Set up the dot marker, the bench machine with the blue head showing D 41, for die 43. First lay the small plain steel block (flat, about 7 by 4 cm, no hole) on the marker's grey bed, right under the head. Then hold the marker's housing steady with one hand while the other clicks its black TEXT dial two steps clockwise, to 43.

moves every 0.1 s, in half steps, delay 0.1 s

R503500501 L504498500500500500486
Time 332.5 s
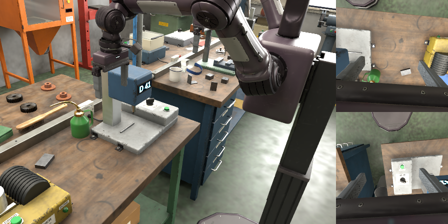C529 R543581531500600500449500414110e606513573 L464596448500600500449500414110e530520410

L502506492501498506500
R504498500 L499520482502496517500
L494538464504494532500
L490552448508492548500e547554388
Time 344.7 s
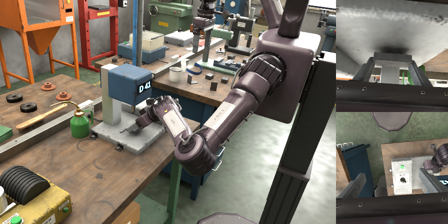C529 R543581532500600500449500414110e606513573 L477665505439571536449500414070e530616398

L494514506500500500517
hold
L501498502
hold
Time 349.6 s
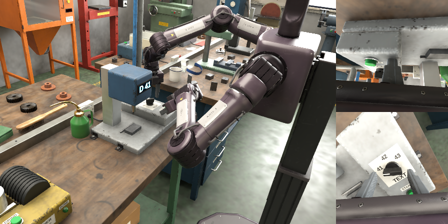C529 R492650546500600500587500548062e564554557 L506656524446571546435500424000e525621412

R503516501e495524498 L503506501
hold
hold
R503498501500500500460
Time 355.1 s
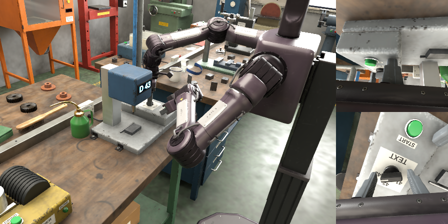C529 R492655546500600500499500400062e563566560 L506656524446570547435500424000e525621412

R503472501500502500518 L508484498499502498540
R505448502e505468502 L514462488500502500540
R510426506e510444501 L520444473500500500540e584578530
R515420515e515438503 L518440463500500500540e631606557
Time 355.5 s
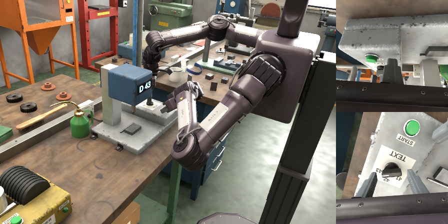C529 R492649546500600500498500400062e564562560 L507652523447571547434500425000e530626413

R521426525500500500500e518444508 L511450453499500503540e669602572
R520440528e518458513 L504462452498498501540e669572572
R517458523e513472507 L502476462498496501540e630534559
R512474514e507480501 L501484477498498501540e572512536
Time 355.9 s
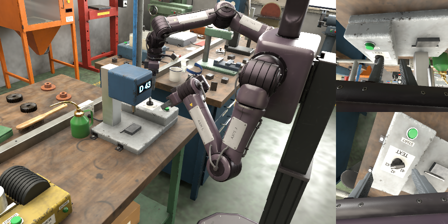C529 R495633551500600500498500400080e568548563 L510641514447570548434501425039e564646426

R505490504 L499492489498500501526e527504517
hold
R502500499 L502498499
hold
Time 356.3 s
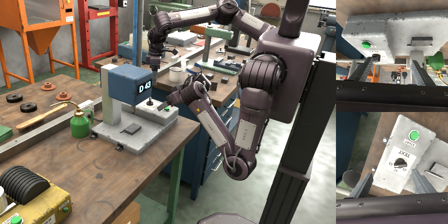C529 R496630553500600500498500400080e569546563 L510640511447571546434500425080e575647430

hold
hold
hold
hold
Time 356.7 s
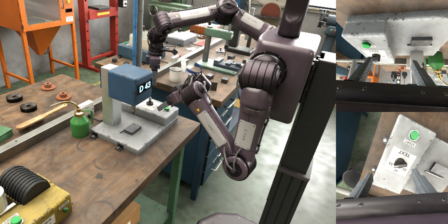C529 R496630553500600500498500400080e569546563 L510639511447571546434500425080e575647430

hold
hold
hold
hold
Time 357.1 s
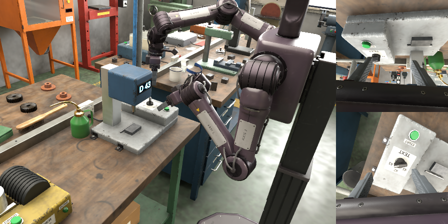C529 R496630553500600500498500400080e569546563 L510639511447571546434500425080e574647430

hold
hold
hold
hold
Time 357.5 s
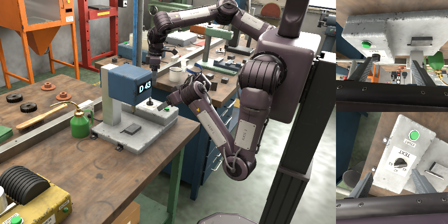C529 R496630553500600500498500400080e569546563 L510639511447571546434500425080e574647430

done
